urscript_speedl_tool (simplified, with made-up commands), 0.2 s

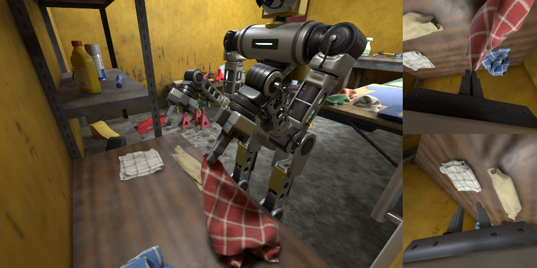R -123 300 672, -43 72 -55, 82 56 9, 29. L 21 261 380, -54 81 -21, 12 -17 -98, 3. Base. Camera 1269, -1 46 89, 100 2 0

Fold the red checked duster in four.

right: speedl(in_tool([-0.032, -0.008, -0.008, 0.00, -0.24, 0.16]), a=5)
right: rq_move(188)
left: speedl(in_tool([-0.065, 0.014, -0.046, 0.08, -0.21, -0.64]), a=5)
left: rq_move(255)
set_base([0.000, 0.000, 0.00])
